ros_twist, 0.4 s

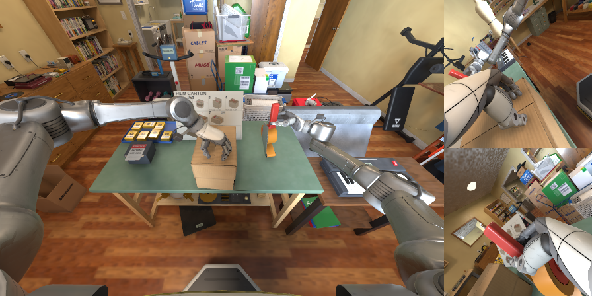R 747 -248 1032, -10 99 -11, 99 10 2, 16, tips 15 31 134, 24 64 136, 6 63 135, -11 61 131. L 534 24 1009, 0 0 -100, 4 100 0, 42, tips 14 -23 134, 25 -81 135, 6 -82 135, -12 -84 131. Base. Head 0 46. Camera 137 -2 1467, 70 0 -72, 0 -100 0

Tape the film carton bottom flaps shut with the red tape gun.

right_twist: {linear: {x: 0.019, y: 0.112, z: 0.175}, angular: {x: 0.12, y: -0.21, z: -0.21}}
right_gripper: {position: 0.001}
right_thumb: {thumb_x: 0.000, thumb_y: 0.000, thumb_z: 0.000}
right_index: {index_x: 0.000, index_y: 0.000, index_z: 0.000}
right_middle: {middle_x: 0.000, middle_y: 0.000, middle_z: 0.000}
right_ring: {ring_x: 0.000, ring_y: 0.000, ring_z: 0.000}
left_twist: {linear: {x: 0.000, y: 0.000, z: 0.000}, angular: {x: 0.00, y: 0.00, z: 0.00}}
left_gripper: {position: 0.047}
left_thumb: {thumb_x: 0.000, thumb_y: 0.000, thumb_z: 0.000}
left_index: {index_x: 0.000, index_y: 0.000, index_z: 0.000}
left_middle: {middle_x: 0.000, middle_y: 0.000, middle_z: 0.000}
left_ring: {ring_x: 0.000, ring_y: 0.000, ring_z: 0.000}
cmd_vel: {linear: {x: 0.000, y: 0.000}, angular: {z: 0.000}}
head: {pan: 0.00, tilt: 0.00}
